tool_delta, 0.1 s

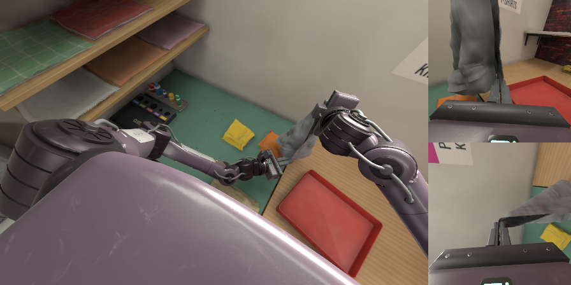R 332 381 352, 37 46 80, -19 89 -42, 2. L 309 649 296, 95 17 26, 27 1 -96, 2. Base. Head 35 59. Camera 837, 0 86 51, 100 0 0

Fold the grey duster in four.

R500500500500500500498 L499500500500500500498 B500500500
